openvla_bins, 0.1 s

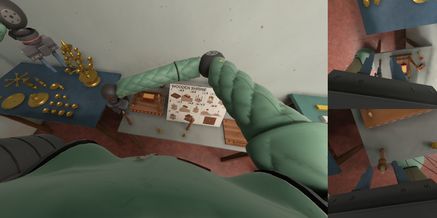R -266 22 721, 0 52 86, 99 13 -8, 51. L -522 -210 540, 0 51 86, 52 -73 44, 40. Base. Head 9 59. Camera 1590, 1 -51 -86

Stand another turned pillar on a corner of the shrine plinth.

128 133 136 128 128 128 117 128 128 128 128 128 128 92 128 128 128 128 128
